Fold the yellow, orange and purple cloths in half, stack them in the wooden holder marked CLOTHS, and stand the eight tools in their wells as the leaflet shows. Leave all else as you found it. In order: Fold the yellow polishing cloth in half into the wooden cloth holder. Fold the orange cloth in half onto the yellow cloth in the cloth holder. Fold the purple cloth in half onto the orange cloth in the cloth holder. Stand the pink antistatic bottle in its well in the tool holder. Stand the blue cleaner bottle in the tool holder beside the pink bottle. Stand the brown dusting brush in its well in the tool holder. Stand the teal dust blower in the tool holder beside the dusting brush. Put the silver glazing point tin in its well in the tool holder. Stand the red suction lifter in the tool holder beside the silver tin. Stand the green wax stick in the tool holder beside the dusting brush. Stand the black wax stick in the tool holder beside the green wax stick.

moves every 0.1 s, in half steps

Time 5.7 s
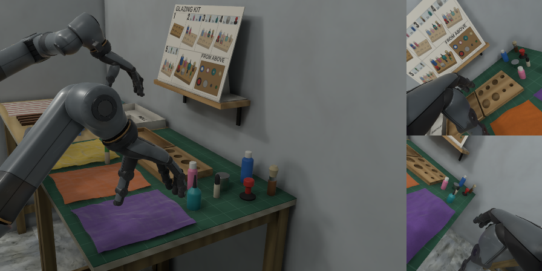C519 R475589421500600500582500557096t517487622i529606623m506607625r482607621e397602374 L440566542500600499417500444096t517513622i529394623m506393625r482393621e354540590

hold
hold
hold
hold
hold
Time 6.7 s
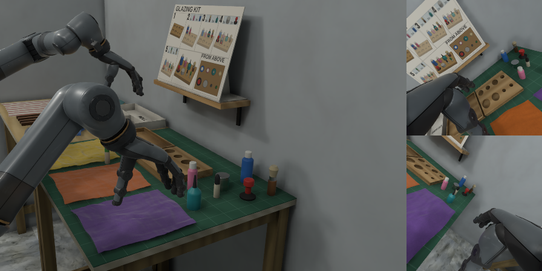C519 R474588420501600500583499556096t517487622i529606623m506607625r482607621e397602375 L439566541501600500417500444096t517513622i529394623m506393625r482393621e354540590

hold
Re494496501 L498500500e500496502
R500502500e490492501 Le500492504
Re486490502 L500502500e500488504
Re484488502 Le500486504
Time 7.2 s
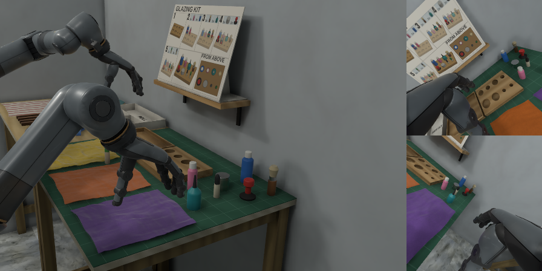C519 R474589420501600500583499556096t517487622i529606623m506607625r482607621e395601375 L438566541501600500417500444096t517513622i529394623m506393625r482393621e354539591

Re482484502 L500502500e500482504
R498500500e479480504 Le499480506
Re477478506 Le499478506
Re475476505 Le499478506
Re475474505 Le499478506
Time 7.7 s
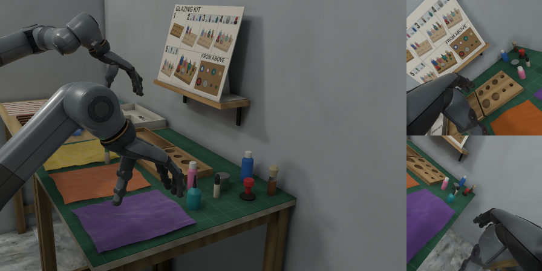C519 R474588420501600500582499557096t517487622i529606623m506607625r482607621e390595376 L438566541501600500417500444096t517513622i529394623m506393625r482393621e354533592

Re475472505 Le500476504
Re475472505 Le500476504
Re475472505 Le500476504
R498500500e477472506 Le500478504
Re479474506 Le502480504
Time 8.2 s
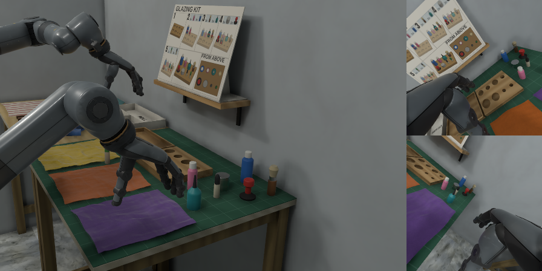C519 R474589420501600500583499556096t517487622i529606623m506607625r482607621e383587377 L439566541501600500417500444096t517513622i529394623m506393625r482393621e354527593

Re483476504 Le502482502
Re485478504 Le500482502
R500498500e487480505 Le500486502
Re492484503
hold
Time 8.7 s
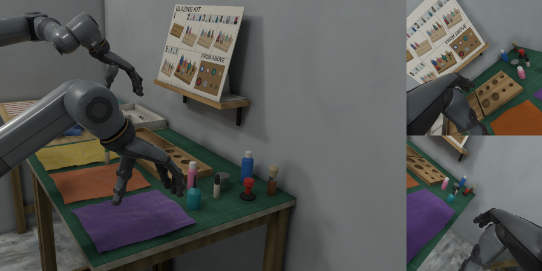C519 R474589420501600500582499557096t517487622i529606623m506607625r482607621e380581378 L438566541501600500417500444096t517513622i529394623m506393625r482393621e354522594

L500498500
hold
hold
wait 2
Lr501506501
Lr503532498
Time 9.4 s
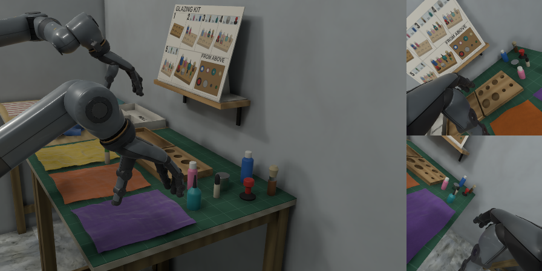C519 R474588420501600500583499556096t517487622i529606623m506607625r482607621e380581378 L439566541501600500417500444096t517513622i529394623m506393625r482397622e354522594

Lr505561475
Lr504558450
Lr502534453
hold
Lr500501491
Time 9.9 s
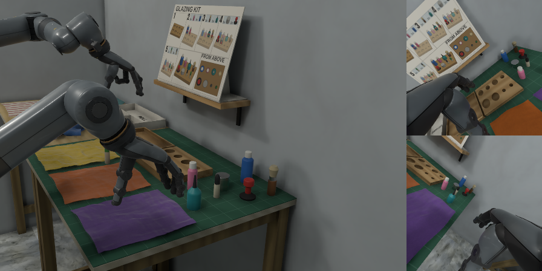C519 R474588420501600500583499556096t517487622i529606623m506607625r482607621e380581378 L439566541501600500417500444096t517513622i529394623m506393625r487461572e354522594

Lr500500495
Lr500499496
Rr501494501 Lr500499497
Rr503467498
Rr505439475
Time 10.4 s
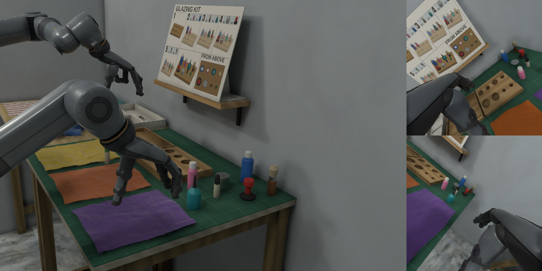C519 R474588420501600500583499556096t517487622i529606623m506607625r484586622e380581378 L439566541501600500417500444096t517513622i529394623m506393625r487460567e354522594

Rr504444454
Rr502468450
Rr500491471
hold
Rr500500495
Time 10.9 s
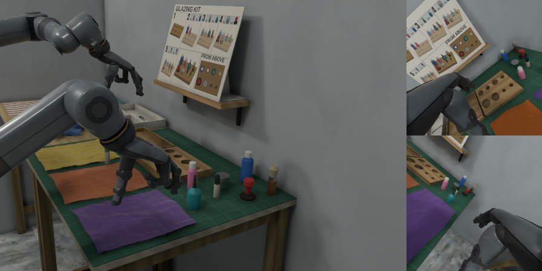C519 R474588420501600500583499556096t517487622i529606623m506607625r487540570e380581378 L439566541501600500417500444096t517513622i529394623m506393625r487460567e354522594

R500500502t500505501i500496501m500495500 L498500502t500495501i500504501m500505500
R499500506t500510502i499490501m500489500 L498502504t500490502i499510501m500511500
R502500514t500513502i499489501m500488500 L495506508t500487502i499511501m500512500
R503502527t500512501i499488500m500488500 L492510513500502500500t500488501i499512500m500512500
R504502537500498500500i499489500m500488500 L488514519i499511500m500512500
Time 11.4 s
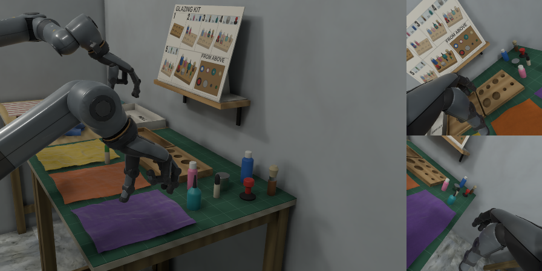C519 R475589424501600500582499557076t517500624i528592625m506593625r487541567e381582378 L437568543501600500417500445076t517500624i528408625m506407625r487460567e352523595

R507502547i499489500m500488500 L485518523500502500500i499511500m500512500
R508502559500498500500i500495500m500495500 L483522528i500505500m500505500
R508506571500496500500t500502498i500496500m500496500 L478524534500504500500t500498498i500504500m500504500
R507506581t500507499 L475528540t500493499e454506519
R502506587500498500500t500506500i500495499m500495499r500500499 L473530543500504502500t500494500i500505499m500505499r500500499e452504517
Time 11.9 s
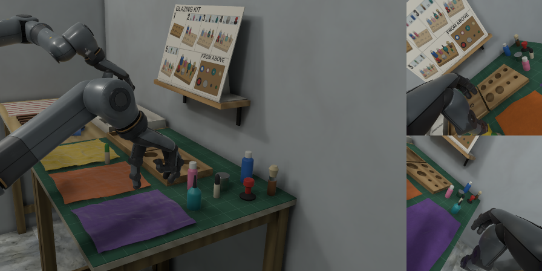C519 R476590443500600499581500559059t517507624i527583625m506583625r487541567e390581380 L432574552501600500415500447059t517493624i527417625m506417625r487460567e342526599

R498506588500496500500t499500500i500499500m500499500r500499500 L473530543502504502500t499500500i500501500m500501500r500500499e452504515
R492508586502496500500t500503500 L471532543502504500500t500497500r500501500e446506514
R483506583502496500500r500500501 L473530543500504500500r500500501
R471506577t500503500 L471528541t500497500
R464506572500496500500 L469526541500502500500
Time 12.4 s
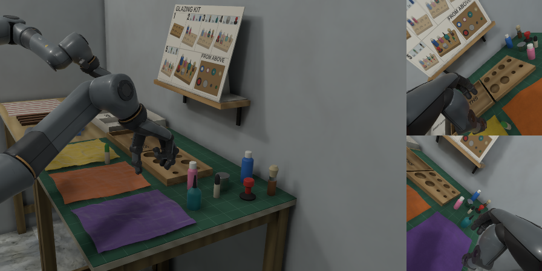C519 R471592465500600500579500561055t517511624i527582625m506582625r487540567e401581384 L424582563500600500414500450055t517489624i527418625m506418625r487460567e328527603

R458508572e524512523 L469524541500504500500
R461508562502496500500e503558561 L474522535500504500500
R466504551e480602606 L479516530500502500500
R471502545500498500500e471596619 L481514524500502500500
R473502541e477562598 L484512520500502500500
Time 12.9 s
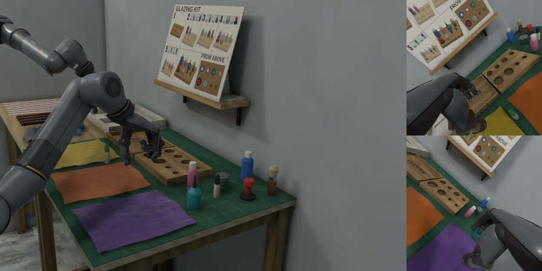C519 R462594480500600500578500563055t517511624i527582625m506582625r487540567e400597403 L418587571500600500412500452055t517489624i527418625m506418625r487460567e316527603

R468504549500498500500e484540575 L479514524500502500500
R459506562500496500500e494526558 L471518529500502500500
R454506571500496500500e506512541 L466520534500502500500
R451506575500496500500e512506534 L464520536500504500500
R451508575500496500500 L464520532
